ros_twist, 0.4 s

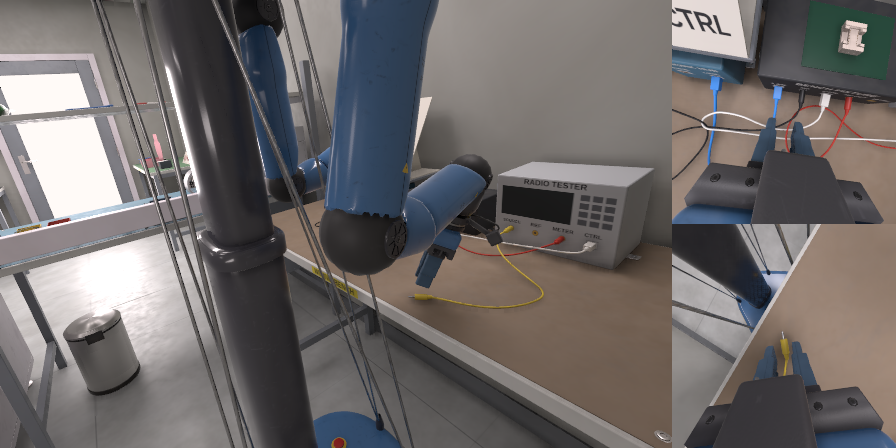R 204 -111 54, -26 27 -93, 72 69 0, 24. L 479 222 133, 40 0 -91, 0 -100 0, 24. Base. Camera -264 -531 403, 51 79 -33, 81 -57 -11

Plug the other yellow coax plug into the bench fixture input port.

right_twist: {linear: {x: 0.002, y: -0.002, z: -0.078}, angular: {x: 0.00, y: 0.00, z: -0.02}}
right_gripper: {position: 0.024}
left_twist: {linear: {x: 0.000, y: 0.000, z: 0.000}, angular: {x: 0.00, y: 0.00, z: 0.00}}
left_gripper: {position: 0.024}
cmd_vel: {linear: {x: 0.000, y: 0.000}, angular: {z: 0.000}}
